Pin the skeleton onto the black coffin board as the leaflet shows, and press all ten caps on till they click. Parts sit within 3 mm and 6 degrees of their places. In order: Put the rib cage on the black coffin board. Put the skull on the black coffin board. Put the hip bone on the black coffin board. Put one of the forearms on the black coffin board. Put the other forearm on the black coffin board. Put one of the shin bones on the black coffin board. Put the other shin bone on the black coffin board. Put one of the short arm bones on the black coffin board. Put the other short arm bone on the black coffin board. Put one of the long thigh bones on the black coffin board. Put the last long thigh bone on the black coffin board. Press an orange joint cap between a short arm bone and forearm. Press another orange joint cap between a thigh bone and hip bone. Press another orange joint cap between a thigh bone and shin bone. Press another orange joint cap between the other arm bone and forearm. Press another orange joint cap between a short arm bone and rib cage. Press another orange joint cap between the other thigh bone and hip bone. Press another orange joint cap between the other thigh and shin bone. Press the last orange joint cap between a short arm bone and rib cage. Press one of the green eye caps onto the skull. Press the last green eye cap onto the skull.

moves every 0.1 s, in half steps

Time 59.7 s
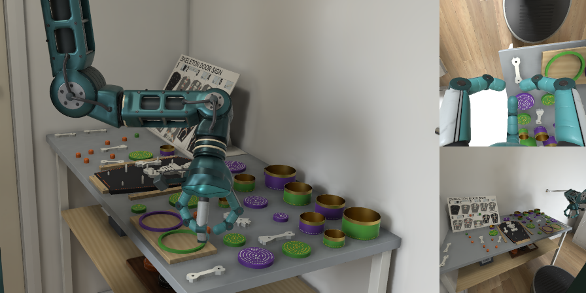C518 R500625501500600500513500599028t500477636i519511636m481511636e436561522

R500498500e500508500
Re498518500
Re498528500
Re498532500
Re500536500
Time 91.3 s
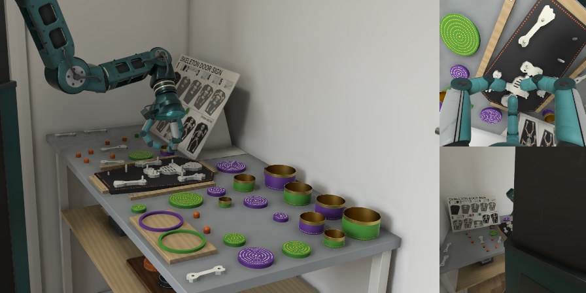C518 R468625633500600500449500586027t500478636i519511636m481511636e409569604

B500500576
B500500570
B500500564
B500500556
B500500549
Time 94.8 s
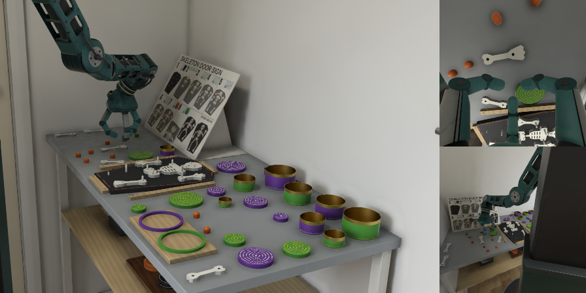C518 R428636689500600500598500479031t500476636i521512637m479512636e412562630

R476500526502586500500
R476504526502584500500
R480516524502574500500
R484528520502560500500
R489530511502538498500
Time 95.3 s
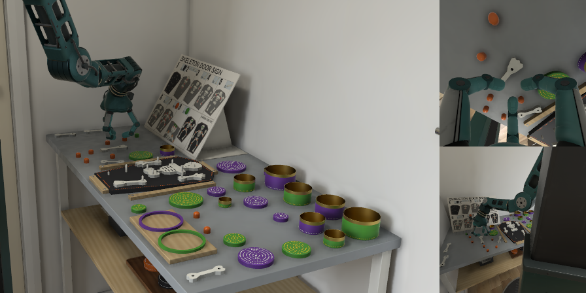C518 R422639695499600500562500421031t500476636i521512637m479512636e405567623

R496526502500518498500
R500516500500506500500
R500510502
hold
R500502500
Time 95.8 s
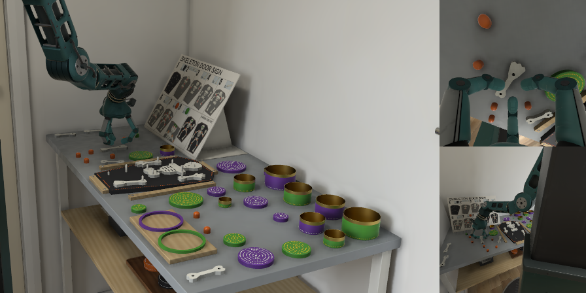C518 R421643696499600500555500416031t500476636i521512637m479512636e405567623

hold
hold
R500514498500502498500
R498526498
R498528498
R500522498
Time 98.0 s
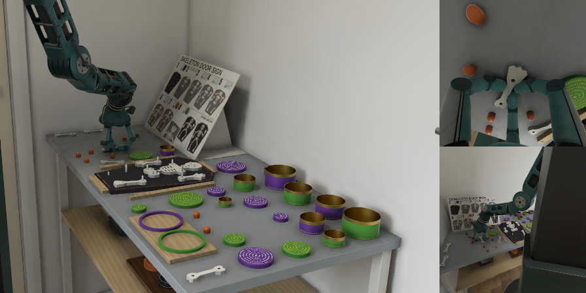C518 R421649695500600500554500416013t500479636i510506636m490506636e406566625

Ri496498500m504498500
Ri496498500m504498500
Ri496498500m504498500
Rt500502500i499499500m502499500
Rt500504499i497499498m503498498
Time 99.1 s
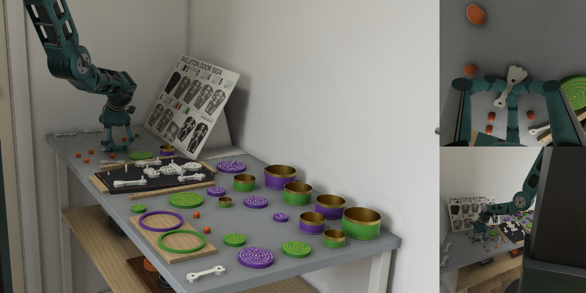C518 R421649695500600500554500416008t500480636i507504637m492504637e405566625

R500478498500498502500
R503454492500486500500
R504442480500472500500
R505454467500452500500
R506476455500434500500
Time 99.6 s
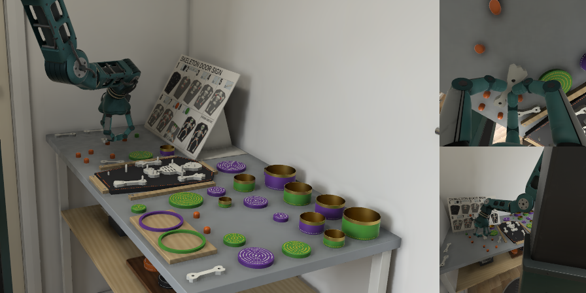C518 R422638690500600501574500433008t500480636i507504637m492505637e405568621

R507492447498422500500
R509498445498416500500
R509500445502414500500
R509500443506412495500
R507500439515412485500
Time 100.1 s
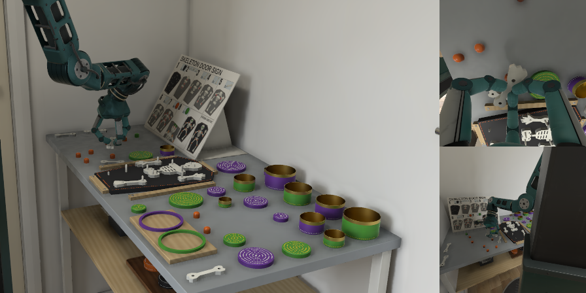C518 R425638676503600505600497502008t500480636i507504637m492505637e407568619

R506502437526414476500
R504502435529416469500
R504502437525416462500
R505502441513418461500
R507502443500418460500
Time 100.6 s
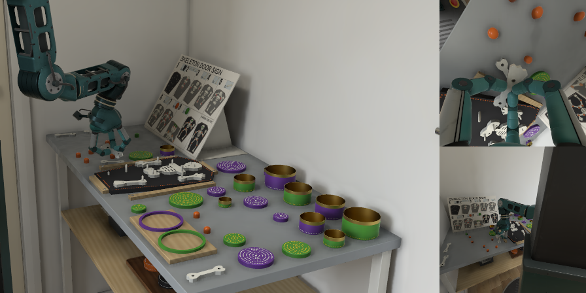C518 R427638661517593533567465565008t500480636i507504637m492505637e395573599

R507500445489420463500
R509500445481422466500
R509500445473422472500i495498497m505498497
R509500445468420479500
R509500447461420487500
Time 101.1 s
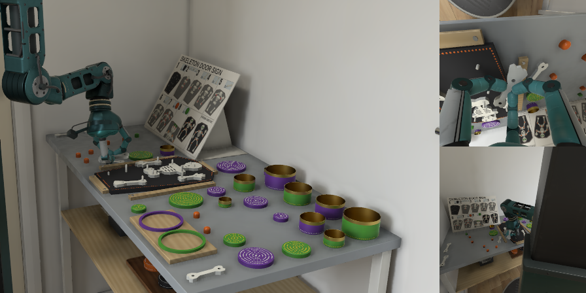C518 R429638646517595527497473596007t500480636i507504637m492505637e389574589

R510500451457420496500
R508500457459430508500i495499497m505498497
R507500465461442516500i495499497m505498497
R506500477473462514500i495499497m505498497
R503500488483480512500i495499497m505498497
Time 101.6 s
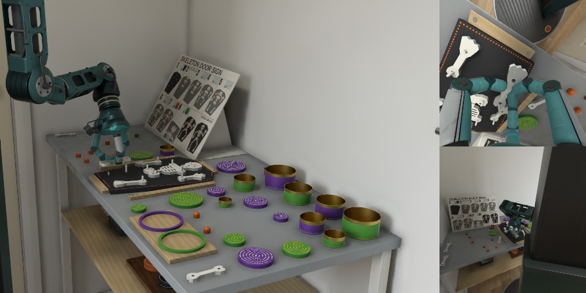C518 R431638636501600502449499586007t500480636i507504637m492504637e390574592

R502504496492492505500i495499497m505498497
R500506500t500503499i495499497m505498497
R498506500i495499497m505498497
Ri495499497m505498497
Ri495499497m505498497
Ri495499497m505498497
Ri495499497m505498497
Ri495499497m505498497
Ri495499497m505498497
R500502500i495499497m505498497
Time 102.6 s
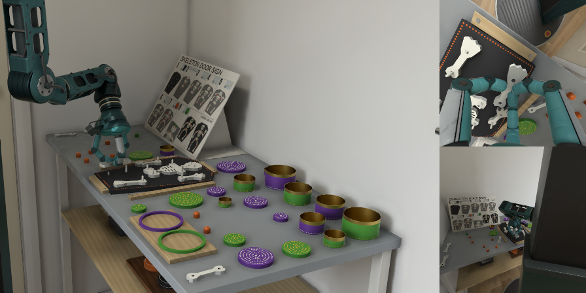C518 R431639636500600500448500585008t500480637i507504637m492504637e391574593

R500506502i495499497m505498497
R498508502i495499497m505498497
R498510500i495499497m505498497
R500512500i495499497m505499497
R500512500i495499497m505499497
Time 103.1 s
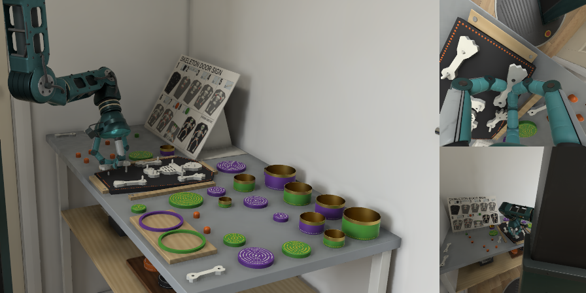C518 R430641636500600500448500585008t500480637i507504637m492504637e391574593

R500512500i495499497m505499497
R500512500i495499497m505499497
R500512500i495499497m505499497
R500510500i495499497m505499497
R500510500i495499497m505499497
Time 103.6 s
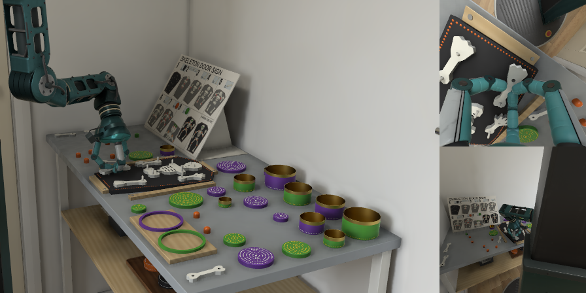C518 R430644636500600500448500585008t500480637i507504637m492504637e391574594

R500512500i495499497m505499497
R500512500i495499497m505499497
Ri495499497m505499497
Rt500504498m505499497
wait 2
Rt500503499i497498498m503498498
R500500500t500501499i499499499m501499499
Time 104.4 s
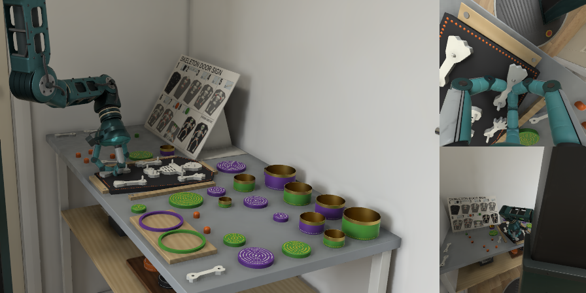C518 R430646636500600500448500585008t500480637i507504637m492504637e391574594

R500498500t500499500i501500500m499500500
R500496500t500498500i501501500m499501500
R500488500t500498500i502501500m498501500
R500474500t500501500i501500500m500500499
R498456502500496500500t500497500i503502500m497502500
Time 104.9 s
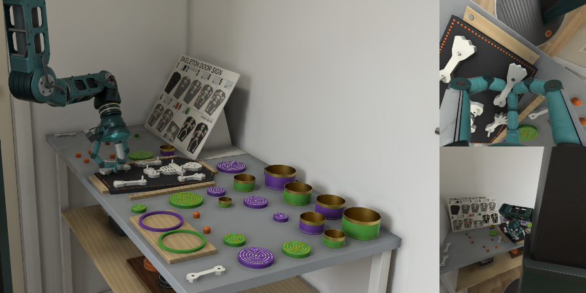C518 R430642636500600500448500585011t500478637i508505637m491505637e391574593

R495446509500488500500t500493500i511506500m489506500
R488458521500470500500t500488501i517510499m484509500
R479478534500450500500t500487507i519511503m482511503
R470494547500432502500t500485514i518510509m483510509
R465498557500420500500t500491512
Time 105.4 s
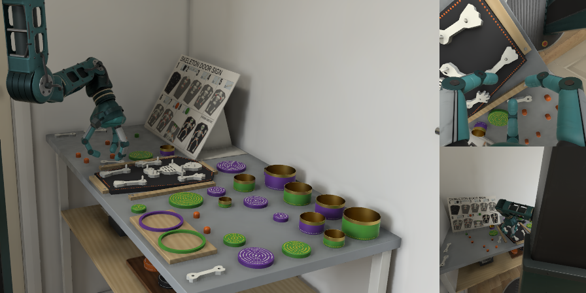C518 R425635644500600500418500557056t500460647i530517642m470517642e390574592

R463500562500412500500t500497504
R463500560500414500500t500502498
R466506551502424500500t500502496
R474512543502438502500
R482516528502460502500t500500498
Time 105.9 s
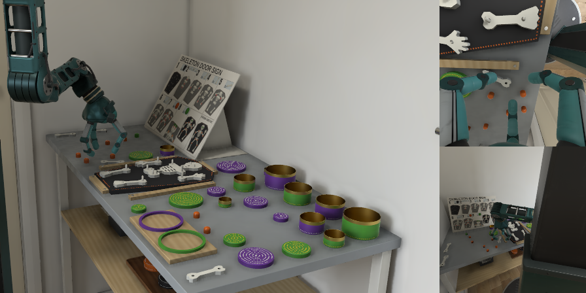C518 R417636657500600499400500494061t500460646i534519646m466520646e390574591

R491516515502480502500
R496514504
R500510500
R500506500
hold
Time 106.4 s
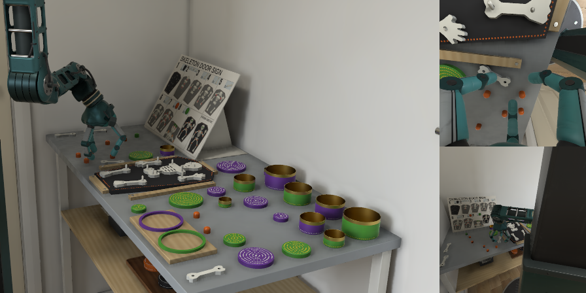C518 R416639659500600500401500489061t500460646i534519646m466520646e390574591

hold
hold
R500514498
R500528496
R500534496
R500528498
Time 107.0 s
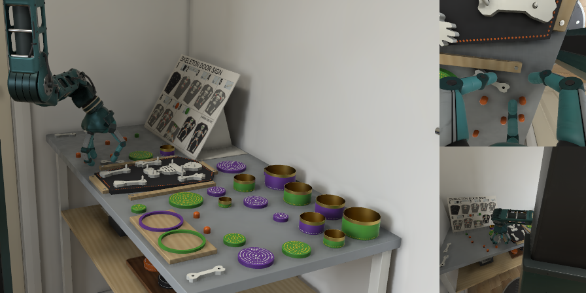C518 R416645658500600500401500489061t500460646i534519646m466520646e390574592

R500518500
R500510502
R497504506
R493502511
R487500515
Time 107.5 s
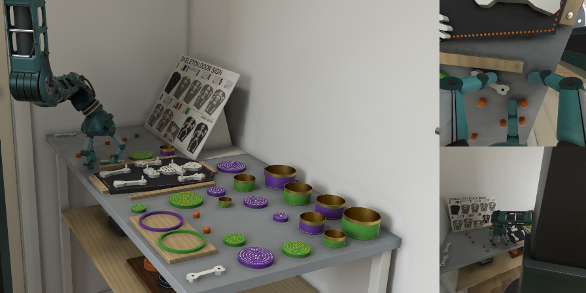C518 R415646660500600500401500489061t500460646i534519646m466520646e391574593

R486500519
R488500519
R491500515
R496498504
R500496500
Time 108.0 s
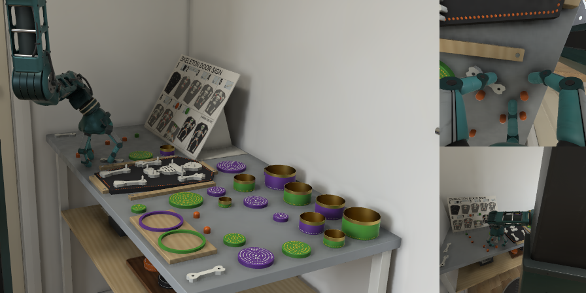C518 R413646663500600500401500489061t500460646i534519646m466520646e391574597

R502486498
R500476498t500502497i498499496m502499496
R500474500t500507493i493496491m507496491
R500480500t500512491i490494491m510494491
R500488500i490494494m510494494
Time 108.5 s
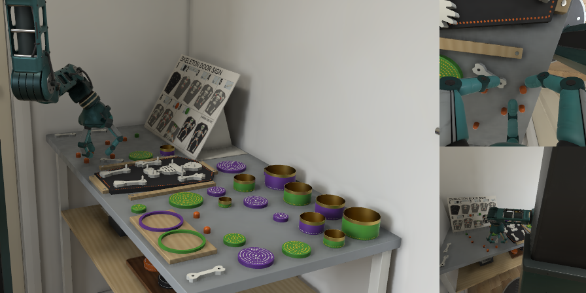C518 R413641663500600500401500489044t500469638i526515637m474515637e391574596

R500492500t500506497i493496498m507496498
Rt500503499
Rt500503500
R500500500t500502501
Rt500495502i495497498m505497498
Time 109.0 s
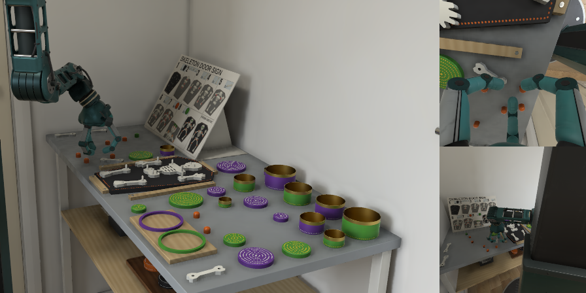C518 R413640663500600500401500489032t500475637i521512636m479512636e391574595

Rt500503499i498499500m502499500
R500500500500498500500t500504498i498499499m502499499
R504500502500496500500t500505499i501500501m499500501
R515500509500484498500t500502499i498499500m502499500
R530500517500472498500t500503498i495497497m505497497
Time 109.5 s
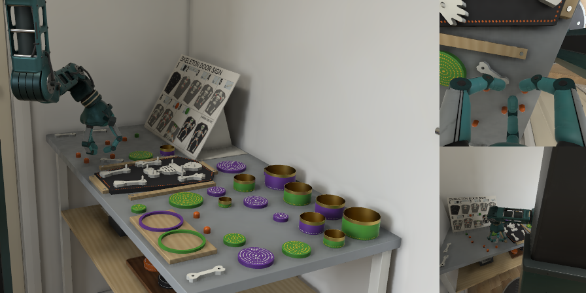C518 R415640664500600500402500481026t500477636i518510636m482510636e391574596

R541502526500458500500t500501500i501500500m500500501
R545504528500454500500i502501501m498501501
R536506523500464500500
R523506514502478500500
R509508505502490500500
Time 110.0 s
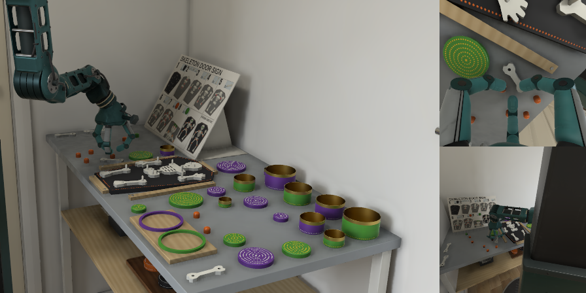C518 R423642670500600500412500453026t500478636i518511636m481511636e392574598

R502508500
R500506498
hold
R500502500
hold
hold
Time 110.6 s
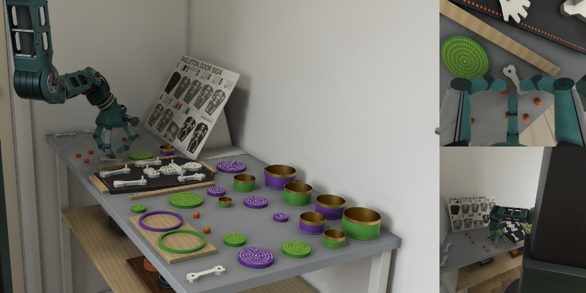C518 R424643670500600500412500453026t500478636i519511636m481511636e392574598

hold
R500512500
R500524500
R500528500
R500524500
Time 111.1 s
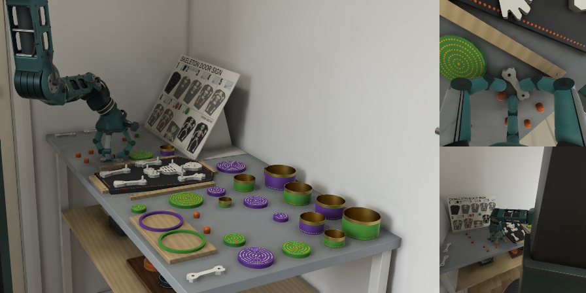C518 R423648670500600500412500453026t500478636i519511636m481511636e392573599

R500516500
R500510500
hold
hold
Rt500503500i498499500m502499500
Rt500505500i496498500m504498500
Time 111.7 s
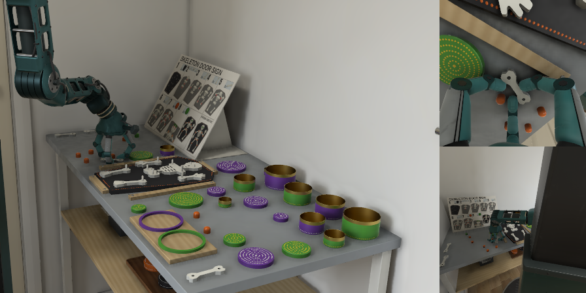C518 R423649670500600500412500453026t500479636i518511636m481511636e392573600

hold
Rt500504500i501500500m504498500
Rt500504500m504498500
Rm504498500
Rt500504500m504498500
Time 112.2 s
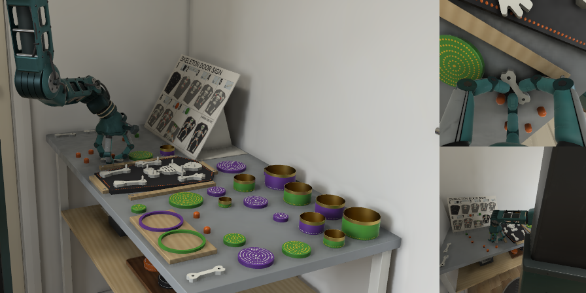C518 R423649670500600500412500453017t500486636i518510636m487508636e392573600

Rt500504500m504498500
Rm504498500
Rt500504500m504498500
Rt500504500m504498500
Rt500504500m504498500
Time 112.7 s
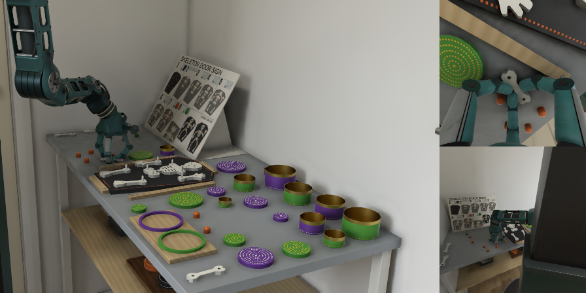C518 R423649670500600500412500453009t500491636i518511636m492505636e392573600

Rt500498500m504498500
R500502500t500500499i498499499m502499499
Rt500502498i496498498m503498497
hold
hold
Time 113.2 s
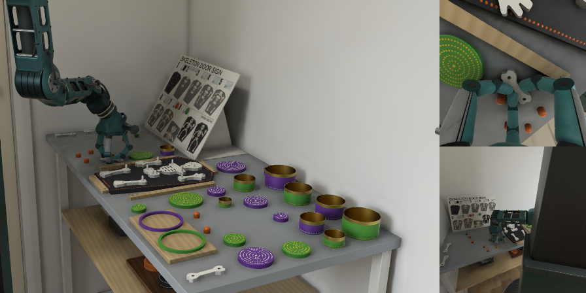C518 R423649670500600500412500453008t500491636i518510636m493504636e392573600

R500490500
R502476498500502500500
R513454493500510500500
R530442481500522500500
R553454467500538500500
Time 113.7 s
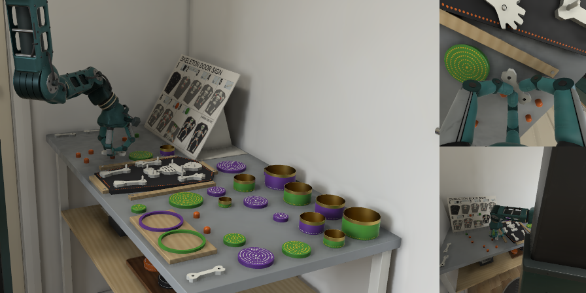C518 R426641668500600501408500460008t500492636i518510636m493504636e392574598

R572476453498552500500
R585492446498560500500
R589498444498564498500
R591500442498568498500
R593500441500568498500
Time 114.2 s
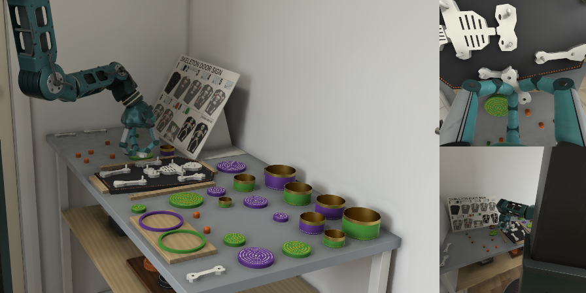C518 R448638654500600500401500512008t500492636i518510636m493504636e396573600

R593500441500568498500
R593500441498568500500
R593500441498568500500
R591500444498564498500
R580500449498556498500
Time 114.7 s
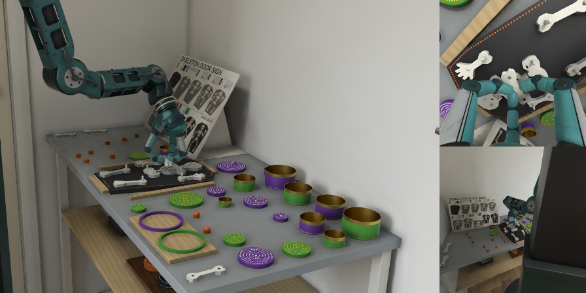C518 R472638639499600501425499566008t500492636i518510636m493504636e409570608

R565498460498546498500
R540498474498530498500
R521500486500516500500
R508502495500506500500
R502504500
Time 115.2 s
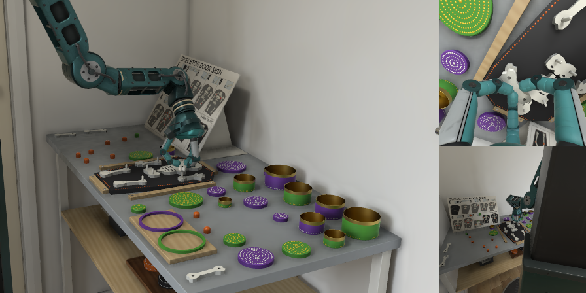C518 R482638633500600500444499583008t500492636i518510636m493504636e418567611

R500504502
R500504500
hold
hold
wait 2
R500504502500502500500
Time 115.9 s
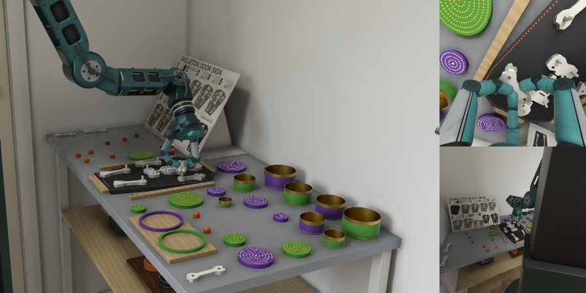C518 R481639633500600500444500583008t500492636i518510636m493504636e418567611

R500506502
R500510502
R500510500
R498512500
R500512500
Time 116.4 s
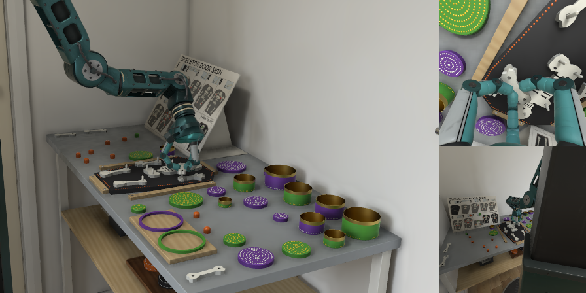C518 R481641633500600500444500583008t500492636i518510636m493504636e419566612

R500512500
R500512498
R500510500
R500506500
R500502500
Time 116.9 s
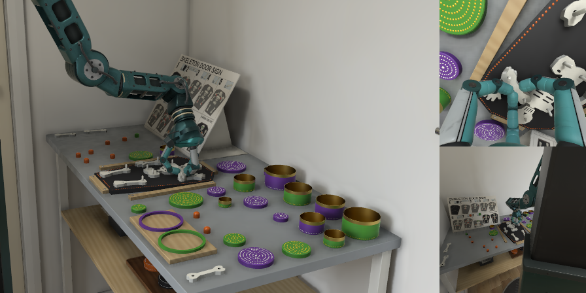C518 R481644633500600500444500583008t500492636i518510636m493504636e420566612

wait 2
Rt500501499m501499499
R500498500t500495500i499499500m496502500
Rt500489501i500500501m490506501
R500496500t500487501i501501501m488507501
R500486500
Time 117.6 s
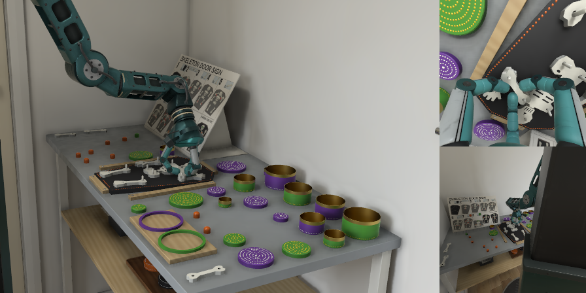C518 R481644633500600500444500583020t500482637i518511637m486508636e420566612

R500474500500496500500
R500450500500486500500
R500428500500474500500
R500424500500460500500
R500436498500454500500
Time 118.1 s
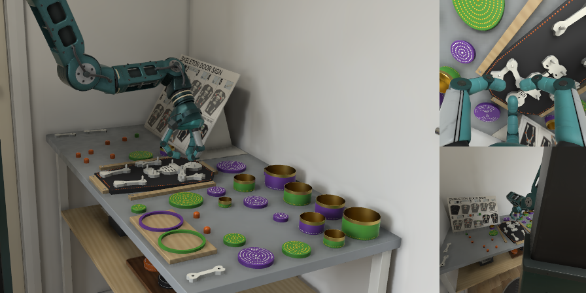C518 R481630633500600500431500572027t500478637i519511637m481511637e415569609

R500462498500464500500
R500484500500480500500
hold
R502500502500498500500
hold
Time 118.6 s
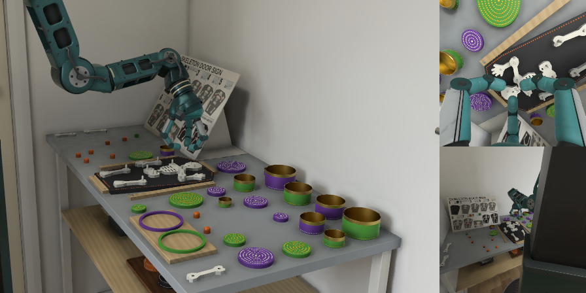C518 R481625633500600500419500559027t500478637i519511637m481511637e412570607

R500500500
hold
hold
R500498500e502508502
Re502514502
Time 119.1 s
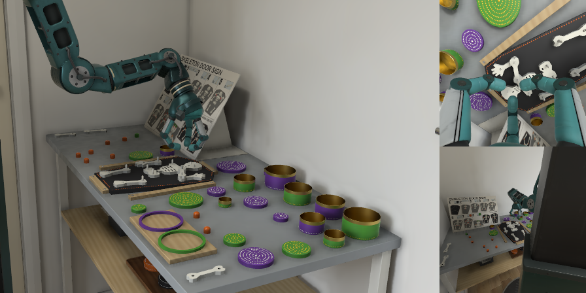C518 R481625633500600500419500559027t500478637i519511637m481511637e412570607

Re502520502
Re502522502
Re504528502
R500498500e504532504
Re506536503
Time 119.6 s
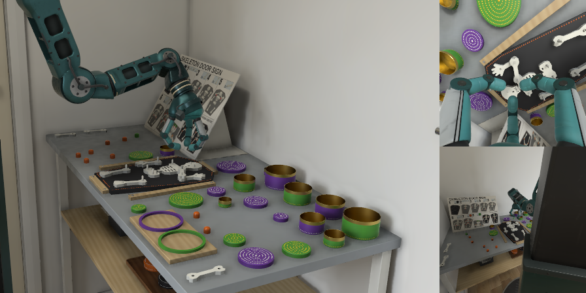C518 R481625633500600500419500559027t500478637i519511637m481511637e413577607

Re509538505
Re509540505
Re511540507
Re511540507
Re513538509
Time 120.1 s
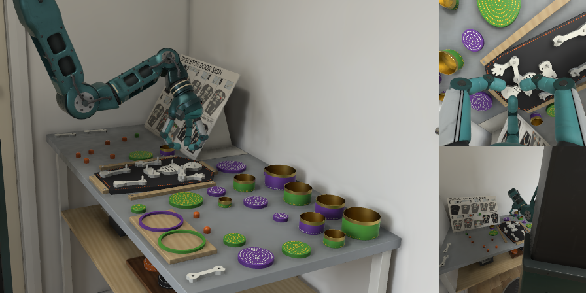C518 R481625633500600500419500559027t500478637i519511637m481511637e415587608

Re513536509
Re513536509
Re515536509
Re515536511
Re515532511
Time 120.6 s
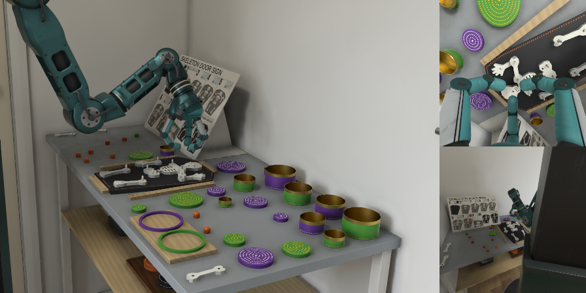C518 R481625633501600500419500559027t500478637i519511637m481511637e418597611

R500502500e513526509
Re511520507
Re509516505
Re509514505
R500502500
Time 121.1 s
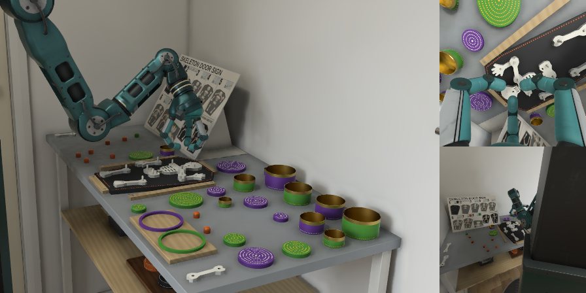C518 R481625633500600500419500559027t500478637i519511637m481511637e420602612

hold
hold
R500512500
R496526502500498500500
R487544511500494500500
